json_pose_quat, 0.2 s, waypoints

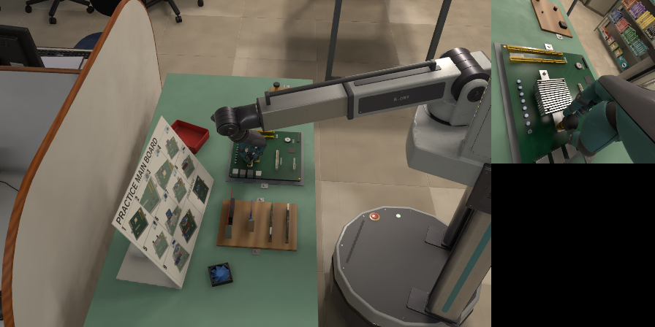R 607 304 65, 4 7 -100, -48 -87 -8, 13, tips 5 33 120, 25 59 122, 6 63 123, -8 29 64, -17 31 56. Base. Camera 96 1384 1228, 31 -63 -71, -90 -44 0
{"arm": {"position": [0.607, 0.304, 0.065], "rotation": [0.037, -0.967, 0.250, -0.010], "gripper": 0.013, "thumb": [0.005, 0.033, 0.120], "index": [0.025, 0.059, 0.122], "middle": [0.006, 0.063, 0.123], "ring": [-0.008, 0.029, 0.064], "little": [-0.017, 0.031, 0.056]}, "base": [0.000, 0.000, 0.000]}

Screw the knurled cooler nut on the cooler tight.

{"arm": {"position": [0.607, 0.304, 0.066], "rotation": [0.035, -0.949, 0.313, -0.010], "gripper": 0.001, "thumb": [0.025, 0.058, 0.109], "index": [0.021, 0.047, 0.118], "middle": [0.005, 0.048, 0.116], "ring": [-0.008, 0.029, 0.063], "little": [-0.016, 0.031, 0.057]}}
